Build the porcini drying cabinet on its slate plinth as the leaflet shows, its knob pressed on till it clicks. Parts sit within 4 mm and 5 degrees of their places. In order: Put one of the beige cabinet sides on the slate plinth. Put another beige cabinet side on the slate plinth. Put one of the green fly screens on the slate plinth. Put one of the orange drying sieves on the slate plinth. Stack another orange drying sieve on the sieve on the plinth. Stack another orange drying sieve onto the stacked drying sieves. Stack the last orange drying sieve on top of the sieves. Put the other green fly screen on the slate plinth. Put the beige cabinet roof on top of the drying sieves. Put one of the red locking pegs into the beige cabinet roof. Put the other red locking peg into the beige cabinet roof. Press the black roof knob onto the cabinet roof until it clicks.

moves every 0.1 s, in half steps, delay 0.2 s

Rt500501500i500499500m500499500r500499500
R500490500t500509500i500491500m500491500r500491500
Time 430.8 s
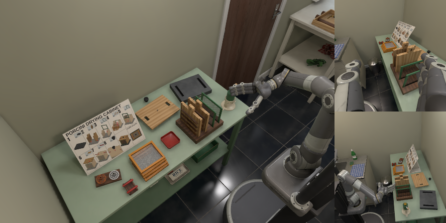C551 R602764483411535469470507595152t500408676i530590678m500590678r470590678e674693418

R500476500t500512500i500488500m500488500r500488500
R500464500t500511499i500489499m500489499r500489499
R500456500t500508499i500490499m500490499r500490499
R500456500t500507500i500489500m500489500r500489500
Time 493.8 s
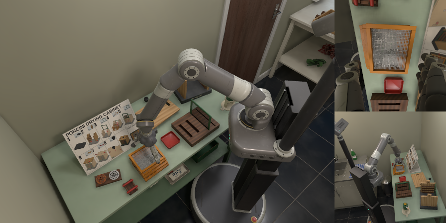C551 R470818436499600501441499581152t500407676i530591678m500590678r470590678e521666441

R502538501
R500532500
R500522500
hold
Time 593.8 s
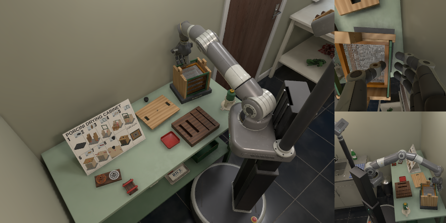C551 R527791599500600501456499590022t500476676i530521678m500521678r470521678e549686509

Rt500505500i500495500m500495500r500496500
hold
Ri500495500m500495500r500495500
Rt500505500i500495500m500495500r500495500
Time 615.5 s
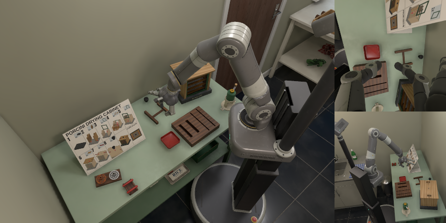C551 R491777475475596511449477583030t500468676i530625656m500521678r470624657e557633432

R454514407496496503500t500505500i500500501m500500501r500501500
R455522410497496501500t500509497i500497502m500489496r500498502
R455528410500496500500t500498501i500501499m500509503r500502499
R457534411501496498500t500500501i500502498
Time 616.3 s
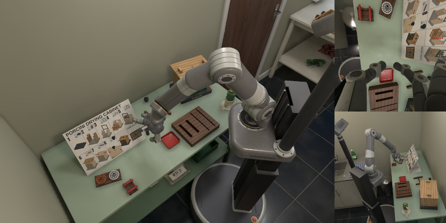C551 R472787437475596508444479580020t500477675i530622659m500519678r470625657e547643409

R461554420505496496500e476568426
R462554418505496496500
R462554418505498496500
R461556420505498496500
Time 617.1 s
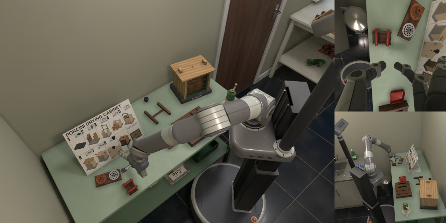C551 R454813398484597515440478577020t500477676i530622659m500520678r470625657e537681375

R477538446504498497500
R484524466
R491510486
hold
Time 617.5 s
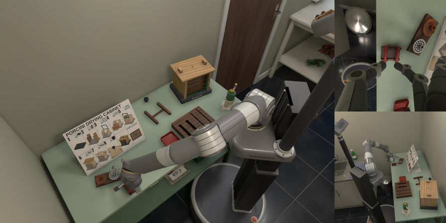C551 R448822384487597519438477575020t500477676i530622659m500520678r470625657e535695369

hold
hold
R498512499500504500500
R496526498498508499500
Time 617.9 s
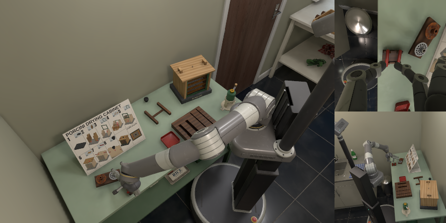C551 R447823383486597518438477575020t500477676i530622659m500520678r470625657e535695369

R496542500497506501500
R496552503
R498548504
R499536502
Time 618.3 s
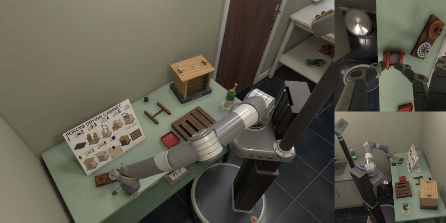C551 R446830383487597518441478577020t500477676i530622659m500520678r470625657e532702370

R499518502
R499504502
hold
hold
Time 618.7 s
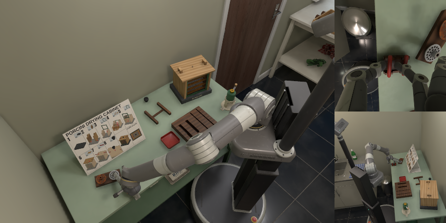C551 R446837383487597518441478577020t500477676i530622659m500520678r470625657e531706371

Rt500504500i500502498m500496500
Rm500495500
Rt500504500m500495500
Rt500504500i500503497m500495500
Rt500504500m500495500
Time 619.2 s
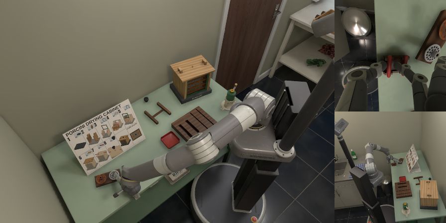C551 R446837384486597518441478577016t500479676i530622660m500518678r470625657e531706371

Rt500504500m500495500
Rt500501500m500498499
Rt500504498i500502498m500492496r500498501
Rt500508496i500498502m500486493r500495505
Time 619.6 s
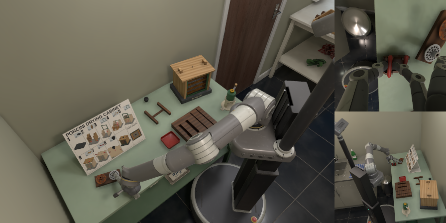C551 R446837384486597518441478577008t500482676i530621660m500514679r470625657e531706371

Rt500511495i500494505m500483492r500493506
R500498500i500492506r500492506
R500486500i500492506r500492506
R500474500i500493505r500492506
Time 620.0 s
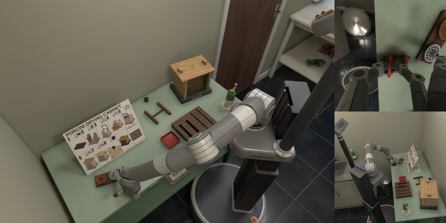C551 R446837384486597518441478577006t500483675i530619662m500512677r470620661e531706371

R500468500i500493504r500492505
R502470501r500492505
R502482501i500495503r500492505
R500494500i500493504r500492505
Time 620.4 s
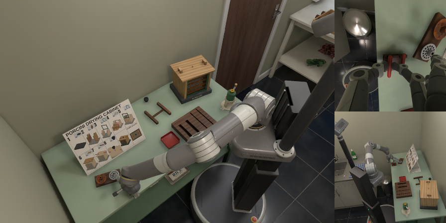C551 R446831384486597518441478577006t500483675i530608670m500512677r470609669e532701370

Ri500493504r500492504
hold
R501498503
R507492522498500504500i500498501r500496502
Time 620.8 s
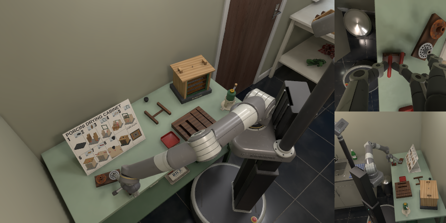C551 R446830384486597518441478577006t500483675i530601674m500512677r470601674e533700370

R515486544497500505500
R526478571493500508500
R530474587493502510500
R534472593494502511500
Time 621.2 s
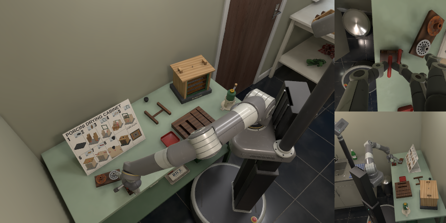C551 R448828388484597517441477578006t500483675i530599675m500512677r470596676e533696372

R533472595494502511500
R533472595493502510500
R533472595493502510500e480426617
R530476584493502508500e487438618
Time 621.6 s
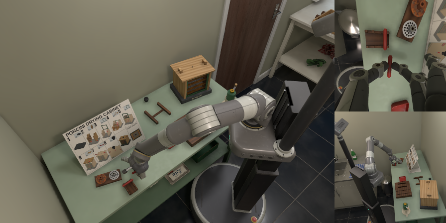C551 R454822408476596512444476579006t500483675i530598675m500512677r470595677e530677386

R525480568494502506500e490452615
R521482561496500507500e496460614
R523478567496500507500e504464618
R525476575494502506500e512468618
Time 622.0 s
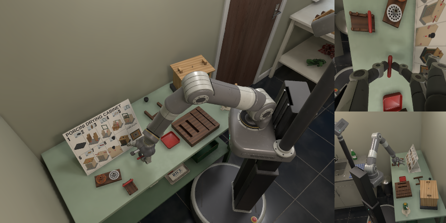C551 R461816428469595507447476581006t500483675i530598675m500512677r470595677e526661418

R528476583495504504500e520470611
R530474589
R532472592502502501500
R532472592503504499500
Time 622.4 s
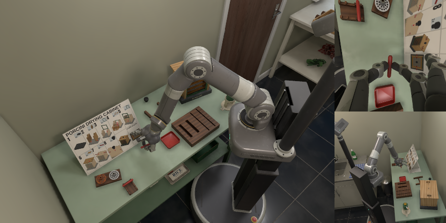C551 R467811445465593506449476583006t500483675i530598675m500512677r470595677e530654442

R532472592504504497500
R531472594506504497500
R531472594506504497500
R531472594506504497500
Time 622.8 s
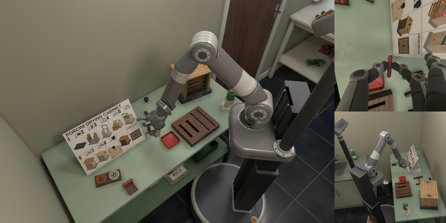C551 R474804466465593509451474583006t500483675i530598675m500512677r470595677e538649453

R531472594508506498500
R532472592508506498500
R532470592506504497500
R531472594
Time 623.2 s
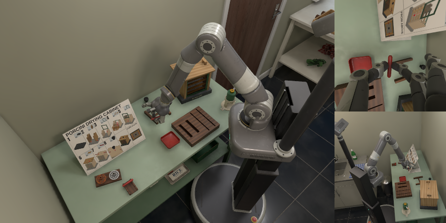C551 R480799485467593514453471583006t500483675i530598675m500512677r470595677e543646458

R530472596500504496500
R532472597498504495500
R531470594495502493500
R531470594491502491500
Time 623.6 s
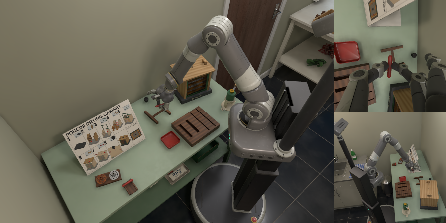C551 R487793506470594517454470584006t500483675i530598675m500512677r470595677e550643465

R530472596489502492500
R530472596487502491500
R530472596488502489500
R528470595490502490500
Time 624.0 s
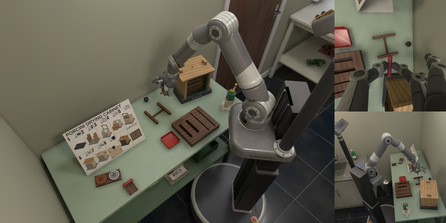C551 R494786527476596512454478586006t500484675i530598675m500512677r470595677e556643475

R531472594487502491500
R532472597487502491500
R529476593490502490500
R527482585490502490500
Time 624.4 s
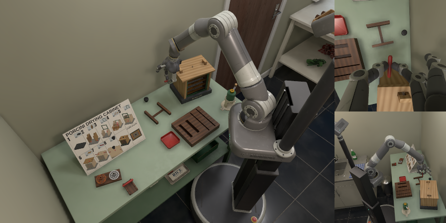C551 R502779551485599501454492588006t500484675i530598675m500512677r470595677e557651488

R521500561492502493500
R511524531496502498500
R502528508
R499514497
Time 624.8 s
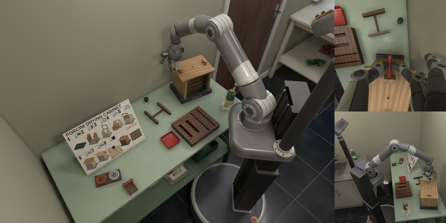C551 R507777567491599494455501589006t500484675i530598675m500512677r470595677e556660497

hold
hold
R500500500
R500504500
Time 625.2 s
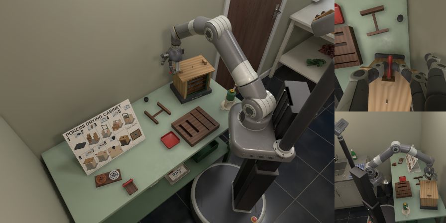C551 R507780567491599494455501589006t500484675i530598675m500512677r470595677e556661498

R501506498498500499500
R504508500
R508506502
R510502503
